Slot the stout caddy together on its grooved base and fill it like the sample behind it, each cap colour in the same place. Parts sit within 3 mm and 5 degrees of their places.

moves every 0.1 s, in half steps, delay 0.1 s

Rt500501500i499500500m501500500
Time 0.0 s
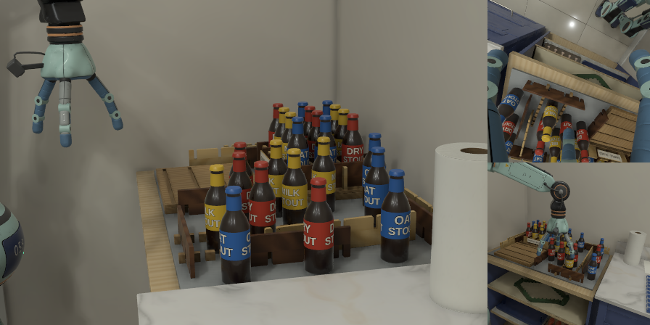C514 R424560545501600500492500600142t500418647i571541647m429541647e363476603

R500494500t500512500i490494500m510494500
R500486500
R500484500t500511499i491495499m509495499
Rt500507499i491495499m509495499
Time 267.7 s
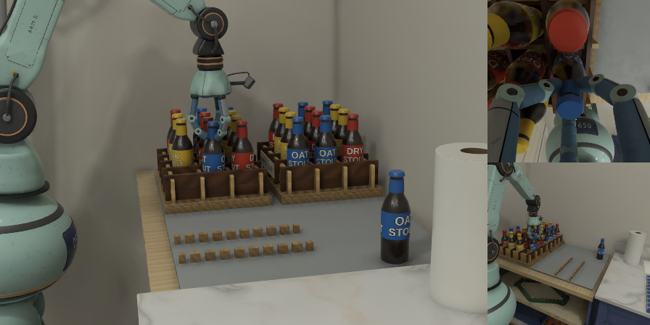C514 R479585642500600500466500406019t500482645i516509646m485509645e408477619

R500498500
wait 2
R500500500t501524487i470480478m528486480
Rt500508497i489492495m511495495
Rt500499500i501500500m499500500
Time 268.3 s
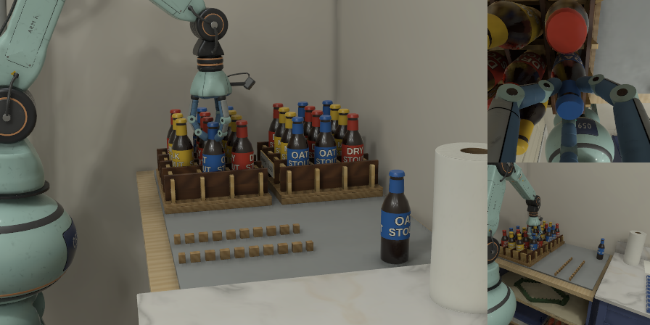C514 R479585642501600500466500406019t500482646i516509646m485509645e408477619

Rt500497500i502501500m498502500
Rt500496500i504502500m496503500
Rt500486500i512507500m488507500
Rt500486500m486508500
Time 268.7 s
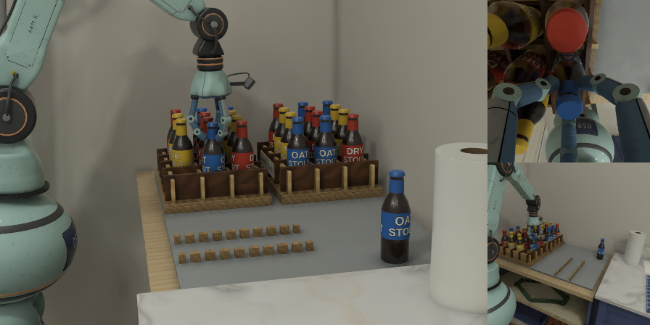C514 R479585642501600500466500406028t500478646i519511647m481511646e408477619

Rt500491500i508505500
Rm496502500
Ri500501500
Rm502499501
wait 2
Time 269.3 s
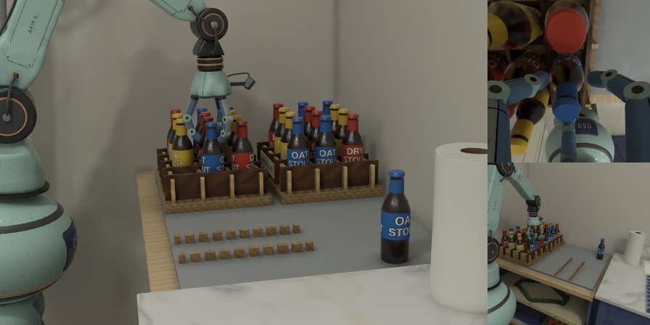C514 R479585642500600500466500406051t500466646i529517647m471517647e408477619

hold
R496498502t500505500i495497500m505497500
R495498503t500511500i490494500m511494500
R495500503502500499500t500511501i490494500m511494500
R498500501t500511501i489494500m511493500
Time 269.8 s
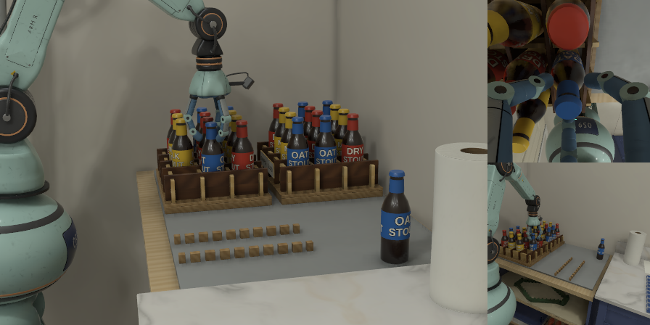C514 R478585642501600500466500406037t500473646i523514647m477513647e408477619

Rt500511500i491494500m505497500
Rt500506500i495497500m505497500
Rt500507496i492495495m509495495
Rt500518490i478487485m524486485
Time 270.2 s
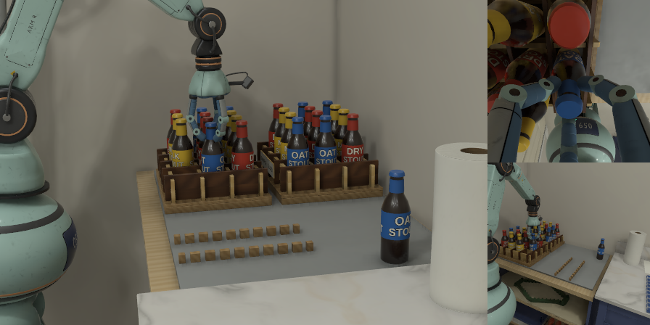C514 R478585642501600501466501406023t500481648i517510648m483510648e407477619

Rt500525484i470482476m531482475
Rt500524486i471483479m530483478
R500496500t500526484i469481476m532482475
Rt500528483i467480473m534481472
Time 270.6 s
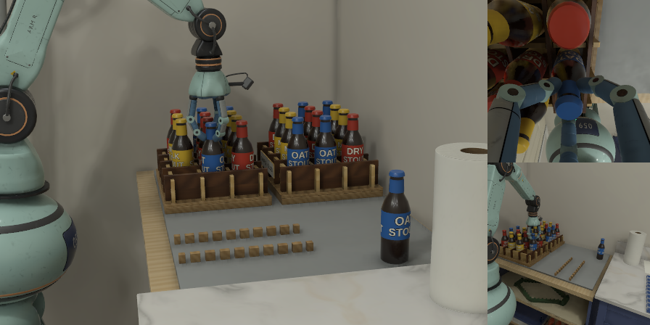C514 R478585642501600501466501406019t500482646i515510646m485509646e407477619

R500494500t500528482i466479472m535480471
R502492499i466479471m535480470
hold
R504496498t500528482
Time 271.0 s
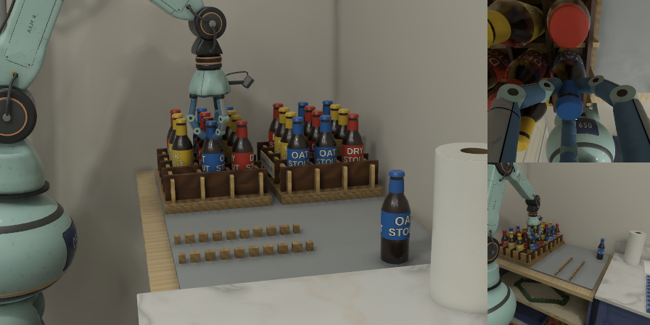C514 R478584642501600501466501406019t500483646i515510646m485509646e407477619

hold
Rt500529482i465478470m536479469
hold
hold
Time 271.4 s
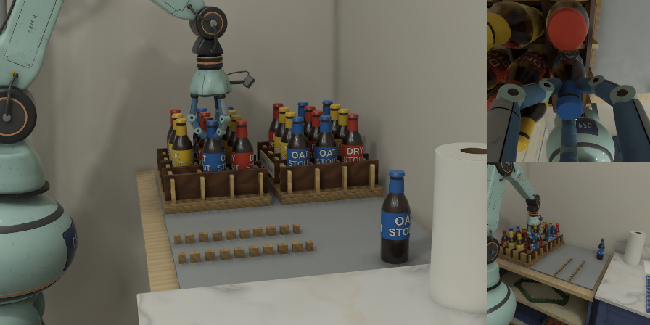C514 R479584642501600501466501406019t500483646i515510646m485509646e407477619

R497498499
hold
R497500499
R497502499
R500502500
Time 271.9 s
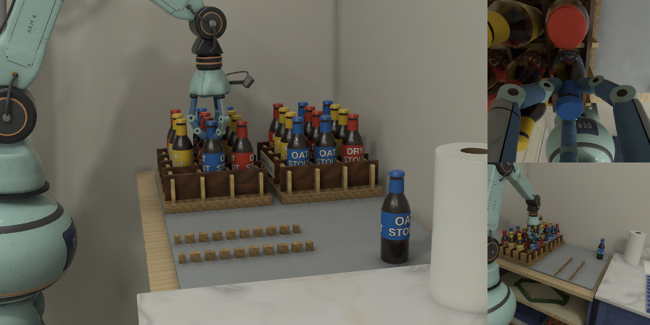C514 R478584642501600501466501406019t500483646i515510646m485509646e407477619

R500500500
hold
hold
Rt500515492i481488488m521489487
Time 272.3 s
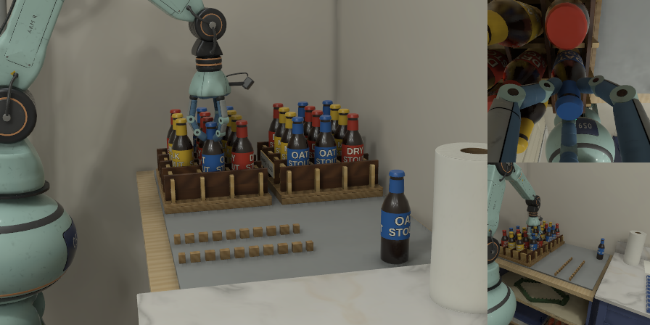C514 R478585642501600501466501406019t500483646i515510646m485509646e407477619

R500498500t500500499i499500500m501500500
Rt500498500i502501500m498501500
Rt500497500i503502500m497502500
Rt500490500i508505500m491505500
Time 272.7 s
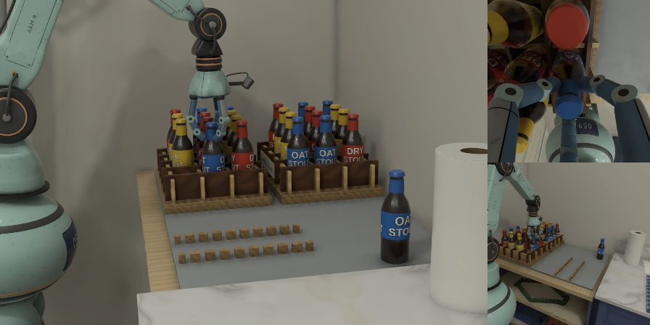C514 R478585642501600501466501406024t500480646i517511647m483510647e407477619

Rt500485500i512507500m487507500
Rt500486500i510505500m490506500
Rt500494500i506502500
Rt500501500i502500500
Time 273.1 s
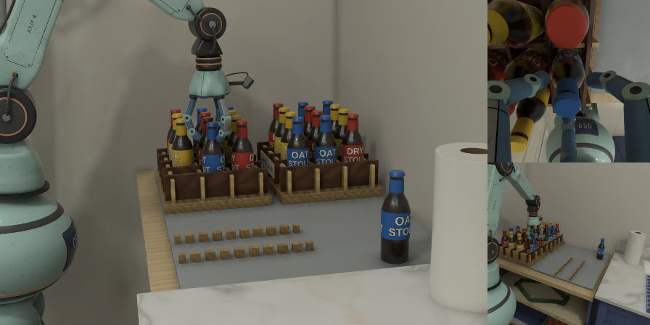C514 R478585642501600501466501406050t500465646i528517647m472516647e407477619

hold
Rt500502500
hold
hold
R500484500
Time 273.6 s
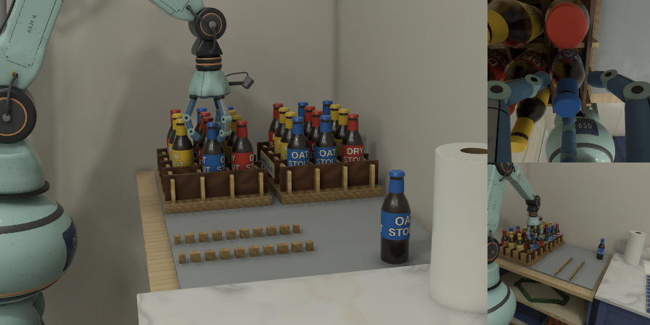C514 R478585642501600501466501406050t500467646i529516647m471517647e407477619

R500466500
R503446496
R509434487
R533438462498504496500
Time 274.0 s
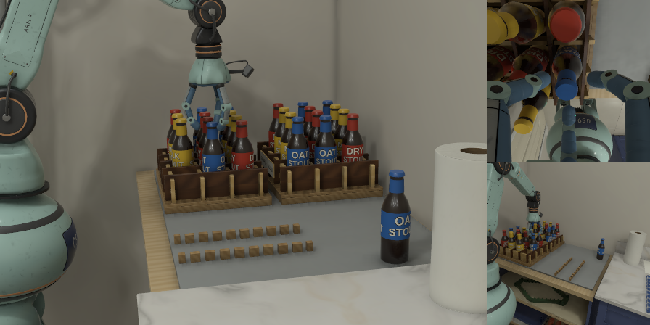C514 R479576641501600501466501406050t500467646i529516647m471517647e404475618

R556454436497508495500
R574472417498510490500
R580486407497512488500
R583494404496514486500
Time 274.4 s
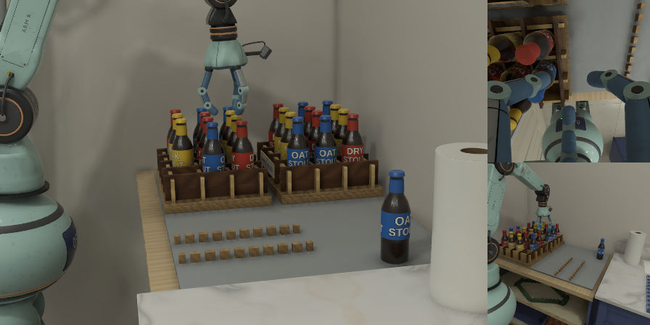C514 R492567627506600499460502408050t500467646i529516647m471517647e406476615

R583498404495516485500
R583502404496518482500
R583504404496520482500
R582504407498520481500
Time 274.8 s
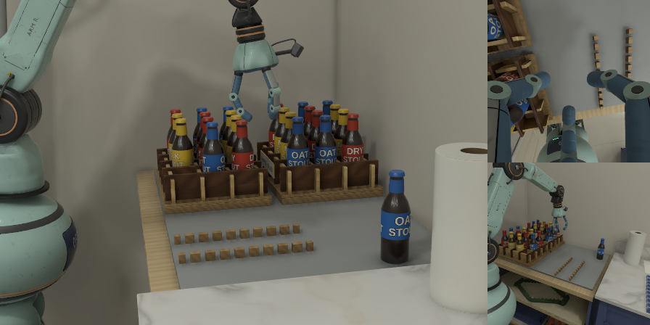C514 R510567606517599496449505414050t500467646i529516647m471517647e415480610

R584504406498518481500
R585502403498518481500
R583504404498518481500
R584504406500518480500
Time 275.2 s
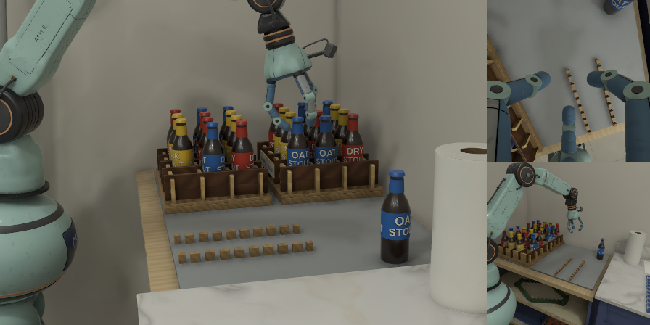C514 R529567585528596492438512422050t500467646i529516647m471517647e426487604

R586506405500516480500
R585508403500516480500
R584510406499514483500
R580514412500512487500
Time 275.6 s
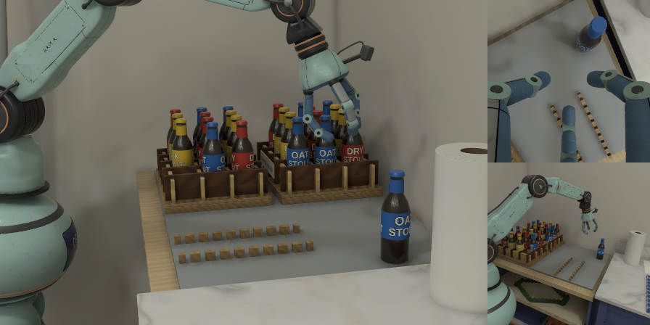C514 R547568564539591488431520430050t500467646i529516647m471517647e438498595

R571522425501508488500
R550526450500504491500
R531528472
R514516491
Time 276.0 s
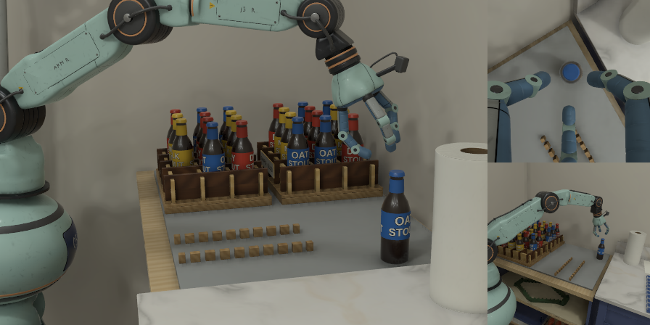C514 R560572550544589487429525434050t500467646i529516647m471517647e450516586

R504506500
hold
hold
R505518497
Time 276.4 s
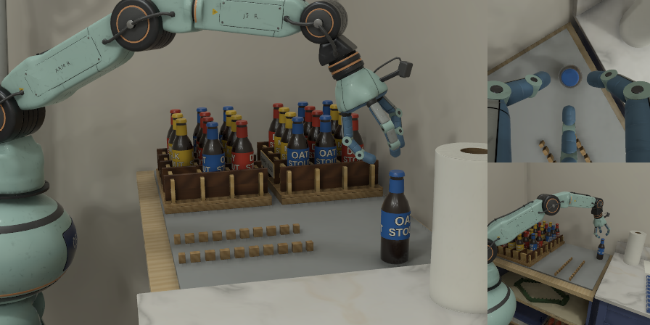C514 R562574549544589487430525434050t500467646i529516647m471517647e451519585

R511536495497502499500
R513552494
R514560496500500500500
R512554497
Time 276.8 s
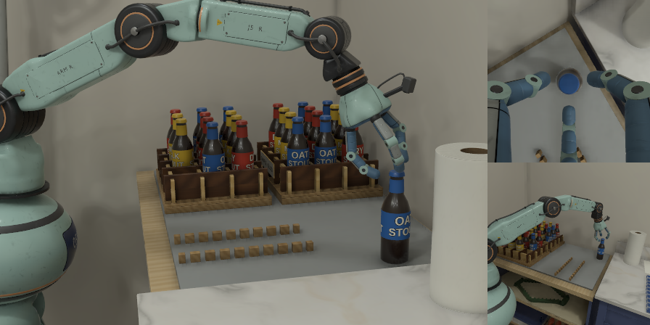C514 R564582548544588485429525434050t500467646i529516647m471517647e453522585

R510542498
R505522497
hold
hold
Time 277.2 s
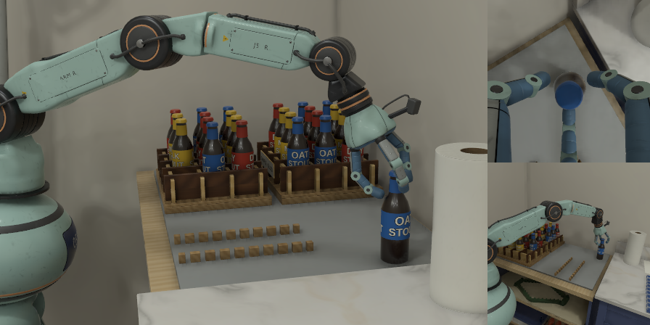C514 R566590548544589486429525434050t500467646i529516647m471517647e455527584

hold
Rt500506500i495497500m505497500
Rt500512500i490494500m510494500
Rt500512500i489494500m510494500
Rt500512500i489494500m511494500
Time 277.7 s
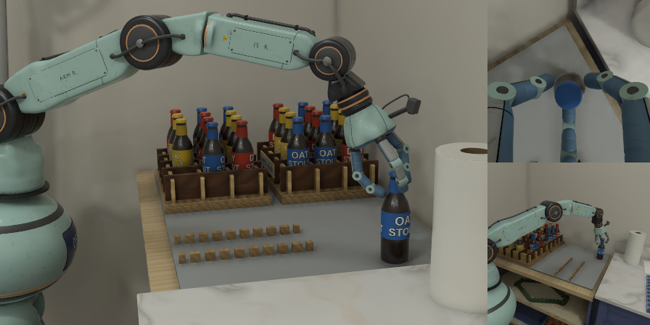C514 R565589548544588486429525434036t500475647i523513647m477514647e455527584

Rt500503499i497498498m504498498
Rt500502498i495497497m506496497
R500500500t500505497i492495496m509495496
R495484503t500510497i489493496m510494497
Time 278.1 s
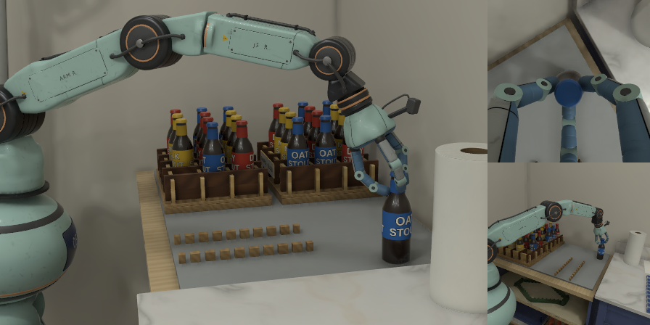C514 R565590548544589486429525434026t500479646i518510646m482511646e455527584

R486466509t500511497m510494497
R471450522500498500500t500511496i489492495m510494496
R452438540t500511495i488490493m511493494
R434428557501496502500t500512495i488489493m512493494
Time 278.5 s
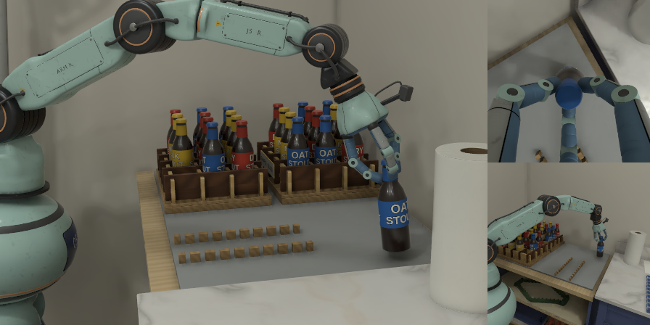C514 R561582551544589486430525433023t500481647i516511647m483510647e452520585

R420426570501492502500t500513494i487488492m513492493
R414430575500490504500i486487491m514492492
R411434579500490504500t500514494i485486491m515491492
R413436578502490504500t500515493i484486490m516491491
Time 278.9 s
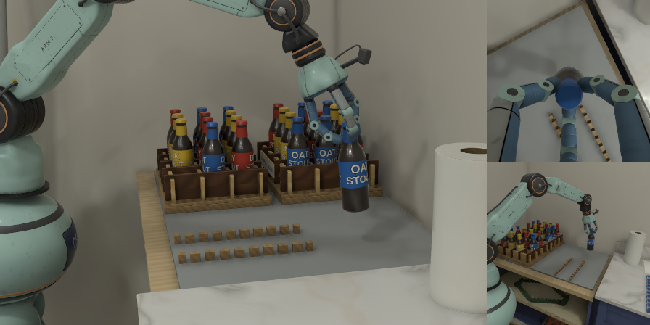C514 R544568566544589489433524429022t500481647i516511647m484510646e437496594

R413436578502490504500t500516492i483485489m516490491
R411434579501490506500t500517491i482485488m517490490
R412436581501488506500t500518491i481484487m518489489
R414436580503488505500
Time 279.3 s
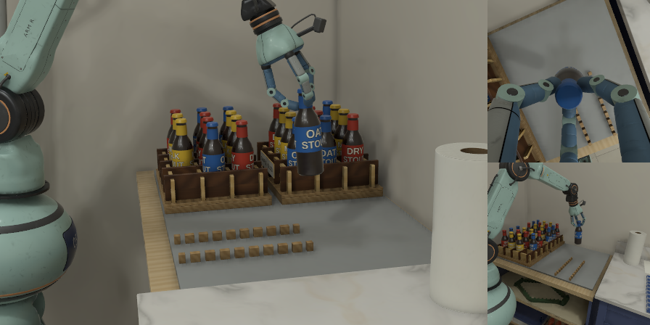C514 R524554583543590492438522425021t500481646i517510646m484510646e417481603

R413436578502488504500t500519490i479483485m520488488
R415436577502488504500t500520490i478482485
R415436577502488504500t500521489i477481484m521487487
R415436577501488506500i477481483m522486486
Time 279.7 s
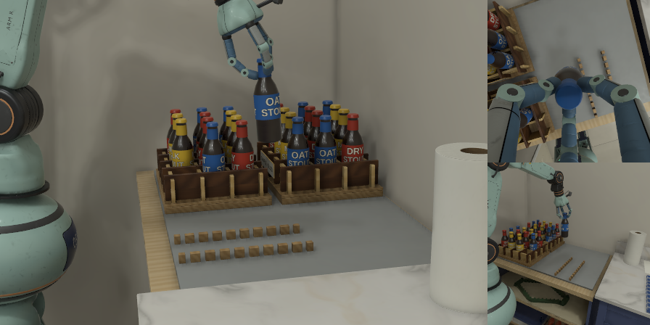C514 R505541600541591496445522419021t500481646i516510646m484510646e396472609

R413434578501488506500t500522488i476480482m523486485
R414436580502488504500t500523487i475480481m524485484
R412438581502488504500
R410444582502490504500t500525486i474479480m525484483
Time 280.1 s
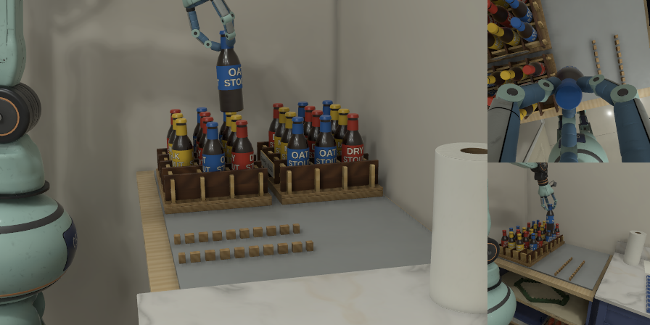C514 R486528617540592500452521415021t500481646i516509646m485509646e377470610

R410456582502492504500t500525485i473479478m526484481
R416482576504492503500t500526485i472478478m527484481
R427512567503494501500t500527484i471478477m528483480
R449554548501496502500i470477476m528483479
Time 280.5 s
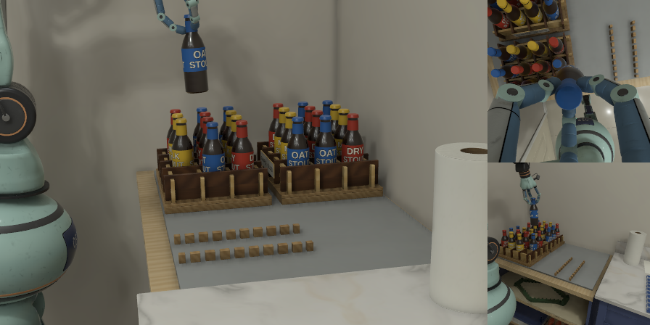C514 R467522633538592503457521412020t500482646i516509646m485509646e362470605

R470590531t501528483i470477474m529482478
R489614514t501529482i469476473m530482477
R496620506
R498616501t501530481i467476472m531481476
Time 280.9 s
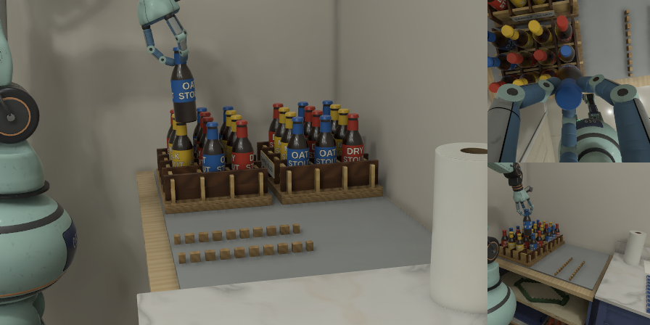C514 R461543639538593503458520412020t500482646i516509646m485509646e359471602

R500600500t501531480i467475470m532480475
R500574500t501532479i466475469m532480474
R499550498t501532478i465475468m533480473
R499524498
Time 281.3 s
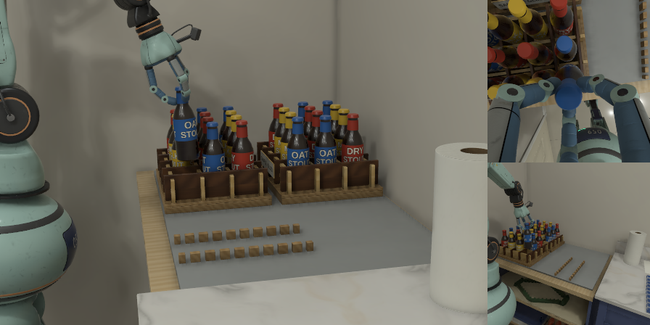C514 R461563639537593503458520412020t500482646i516509646m485509646e365470604

Rt501533478i465474467m533479472
Rt501532479
hold
R498498501
R500504500499500507500
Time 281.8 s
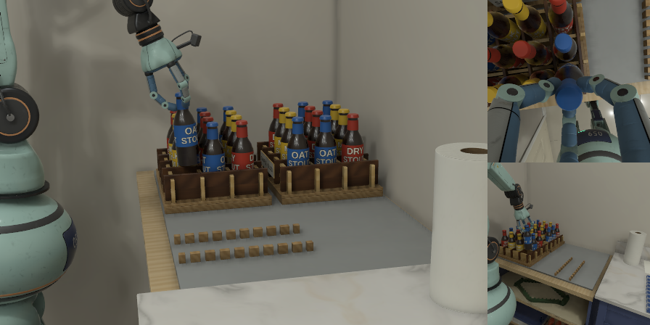C514 R461565639537593504458521412020t500482646i516509646m485509646e367470605

R500514500499500512500
R500530500500500509500t501532479m532479473
R500542500
R499548498
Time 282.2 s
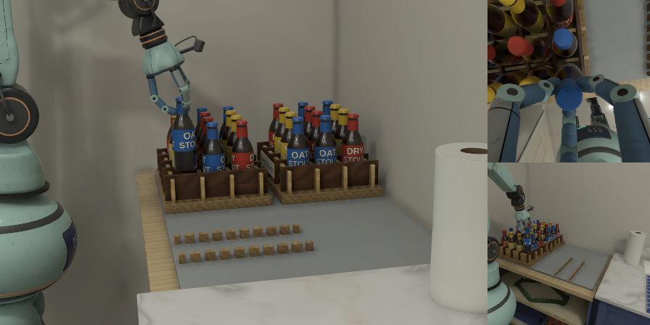C514 R461569639532595503456518412020t500482646i516509646m485509646e371469607

R499548498500500500500
R498540501
R500532500
R500524500
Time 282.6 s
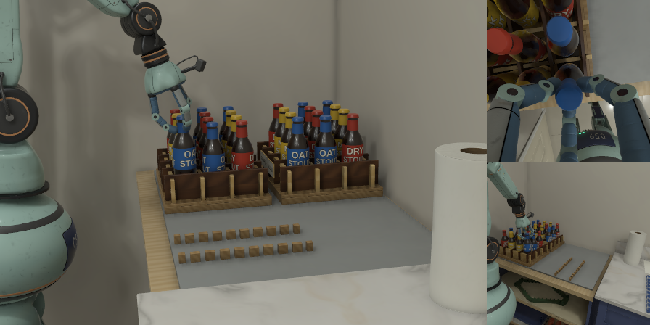C514 R461580639531595503456517412020t500482646i516509646m485509646e377469609

R498516501
R498508501t501532479i464474466m532480474
hold
hold
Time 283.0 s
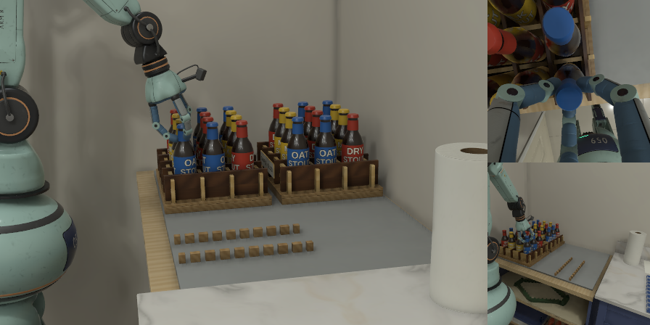C514 R461584639532595503456517412020t500482646i516509646m485509646e380470611

R499498498
R498496496
R498500496
R499504498t501532479m531480475
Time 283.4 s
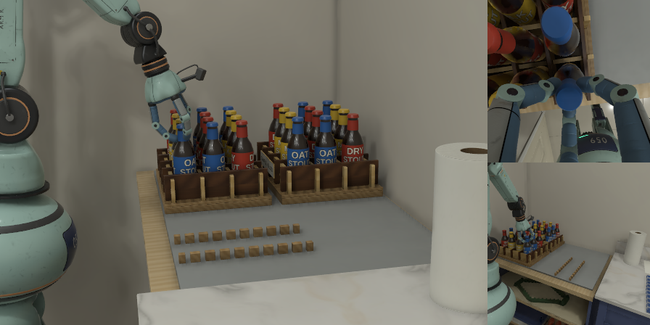C514 R461584639532595503456517412020t500482646i516509646m485509646e379470610

hold
R497504499
hold
hold
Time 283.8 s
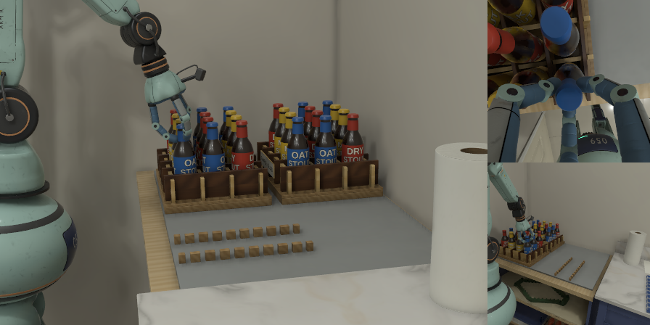C514 R461584639532595503456518412020t500482646i516509646m485509646e379470610

R500506500t501525485i471478476m524484483
Rt500509496i489491494m509494496
Rt500499500i501500500m499500500
Rt500497500i502502500m497502500
